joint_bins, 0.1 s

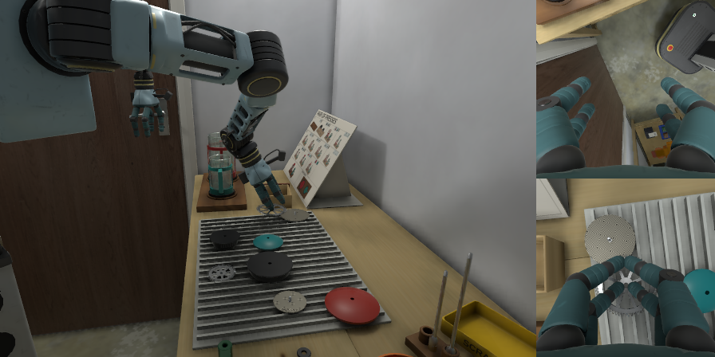R joints 83 23 -122 83 -121 68 34, 541 -187 832, 32 -34 -88, -73 -68 0, 0, tips 19 -8 131, 19 5 131, -19 10 132, -19 -10 132. L joints 84 65 -88 109 -93 88 -105, 451 278 999, 0 0 -100, -87 -50 0, 80, tips 19 48 131, 19 -48 131, -19 -48 131, -19 48 131. Torso joints 759. Base. Camera -158 -746 1201, 73 61 -32, 64 -77 -1

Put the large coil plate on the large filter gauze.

130 131 124 127 123 116 113 0 128 128 128 128 128 128 128 128 128 128 128 128 128 128 128 128 128 128 128 184 128 128 128 128 128 128 128 128 128 128 128 128 128 128 128 128
